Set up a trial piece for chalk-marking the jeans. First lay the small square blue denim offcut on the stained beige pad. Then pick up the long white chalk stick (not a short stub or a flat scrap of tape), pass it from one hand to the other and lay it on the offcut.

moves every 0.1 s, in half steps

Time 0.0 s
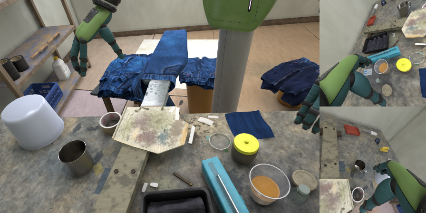C543 R450565366500600499419500441096t515488623i521606624m504606625r487607622l472604602e439531461 L574582325500600500581500559096t515512623i521394624m504394625r487393622l472396602e655582370

hold
Lm500502500
Li498500500m500519499r500511501l500502501
Li496500500m500544485r500542494l502524507
Li495500500m502555462r502563467l506554496
Lm502541456r503551448l507561468
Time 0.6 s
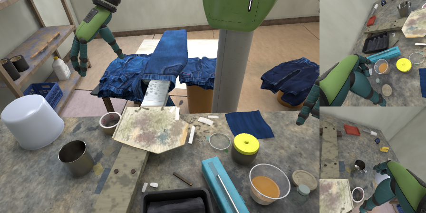C543 R450565366500600500419500441096t515488623i521606624m504606625r487607622l472604602e439531461 L574582325500600500581500559076t515512623i517395624m505448599r488450602l476438606e655582370

Li498500500m502517469l505539455
Lm501504487l501511465
Lm500501494l500499484
Li500501500m500500496r500499495
L497508512500504500500t500494501i500506501m500500497l501499497
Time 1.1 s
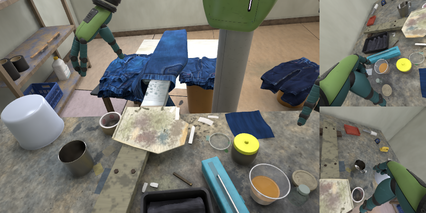C543 R450565366500600500419500441096t515488623i521606624m504606625r487607622l472604602e439531461 L574582326500600500581500558071t515512623i516396624m506456575r490460568l478461561e655582370

L491522532500512500500t500489501i500511501
L484538554500522500500t500488501i500515501l500500499
L479550572500528500500t500487500i500514500
L475558586500532500500t500487500i500513500
L473562592500534500500t500487500i500506500
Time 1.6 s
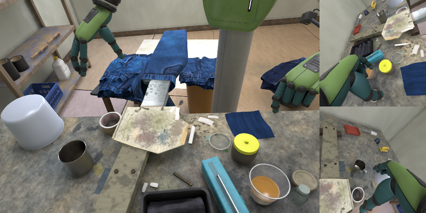C543 R450565366500600500419500441096t515488623i521606624m504606625r487607622l472604602e439531461 L569594344500600499593500538041t515492624i516417625m506456575r490460566l478461560e659588376

L473570592502534501500t500494500i500505500
L476576585502530501500t500496500
L479578572500524500500t500498500i500505500m500500499e505536544
L482574560500518500500t500488499i500512499m500500497r500500497l501500498
L487566546502512501500t500499500i500501500m500500499r500500499l501500500
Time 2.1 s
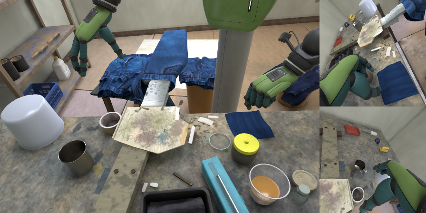C543 R450565366500600500419500441096t515488623i521606624m504606625r487607622l472604602e439531461 L563614364500600500599500515025t515482624i516427625m506456573r490460565l479461559e661596388

L490558534500508500500i500497500m500500501r500500501
L494540520500506500500l500500501
L497516508r500500501
hold
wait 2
L500502500
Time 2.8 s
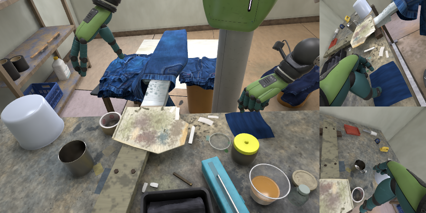C543 R450565366500600500419500441096t515488623i521606624m504606625r487607622l472604602e439531461 L562621367500600500599500512032t515486624i516421625m506456574r490460566l479461560e662599392

L500522500
L502544501
L502556501
L499554502
L499550502
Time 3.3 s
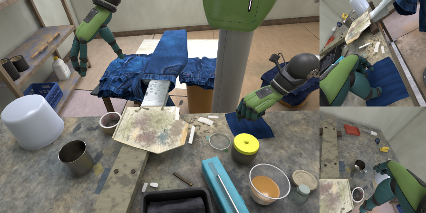C543 R450565366500600500419500441096t515488623i521606624m504606625r487607622l472604602e439531461 L562633367500600500599500512032t515486624i516421625m506456574r490460566l479461560e663601396

L500540500
L502532501e496510517
L500524500
L500514500
Li499499500
L502510501t500499500
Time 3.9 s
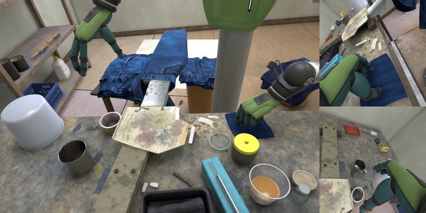C543 R450565366500600500419500441096t515488623i521606624m504606625r487607622l472604602e439531461 L562638367500600500599500512033t515487624i515422625m506456574r490460566l479461560e663603399

hold
Lt500496500i500502500
L502508501t500495500i500504500
L500506500
Li500504500
Lt500495500i500504500
Li500504500
hold
Lt500495500i500504500
hold
Li500504500
Lt500495500i500504500
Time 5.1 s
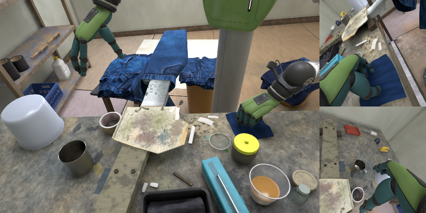C543 R450565366500600500419500441096t515488623i521606624m504606625r487607622l472604602e439531461 L562638367500600500599500512026t514483624i515428625m506456574r490460566l479461560e663603399

Li500504500
Rr500499500 Lt501495500i500505500
Ri501500500m501500500r500480501l501492504 Lt501494500i500505500
Ri502500500m502500500r501448487l503463506 Li500505500
Ri502500500r502438457l507439486 Lt500494500i500506500
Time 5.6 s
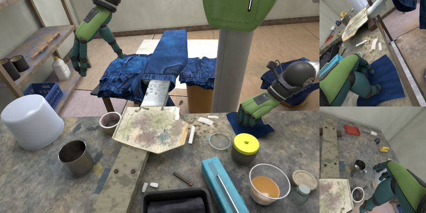C543 R450565366500600500419500441096t515488623i522605624m505606625r488567616l474579609e439531461 L562638367499600500599501512020t515479625i515432626m506456574r490460566l479461560e663603399

Rr502458447l506447460 Lt501494500i501506500
Rr502486461l505474456 L503508499501500498500t501494500i501506500
Rr501499487 Lt501494500i501507500
Rr500500498 Lt500494500i501507500
Rr500500498 Lt500494499i500503499
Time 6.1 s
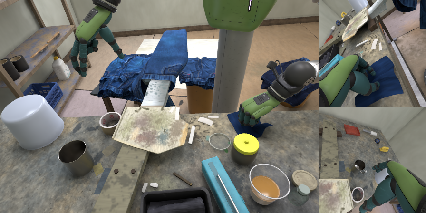C543 R450565366500600500419500441096t515488623i523606624m506606625r490540569l479539563e439531461 L561638367499600500599501512009t515471625i516439626m506456574r490460566l479461560e662603399

Rr500501497l500500498 Lt500494499i500501499
Rr500500498 Lt500494499
Rr500500499l500500498 L503508502t500496500
Rr500500499l500500498 Lt500496500
Lt500496500
Lt500495500
Lt500495500
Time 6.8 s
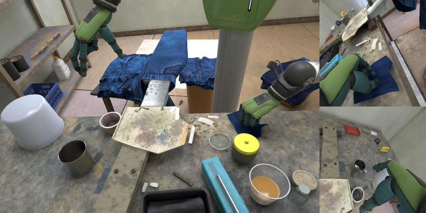C543 R450565366500600500419500441096t515488623i523606624m506606625r490540566l479539560e439531461 L562638367500600500599500512003t515465625i515437626m506456575r490460566l479461560e663603399

L502506501t500497499i500503499
Lt501491497i502510497m500500498r500500498l500500499
L500504500t502484494i503517495m500500497r500500497l500500497
Lt502480493i503520493m500500497l501500497
Lm500500497r500500497
Lm500500497r500500497l501499497
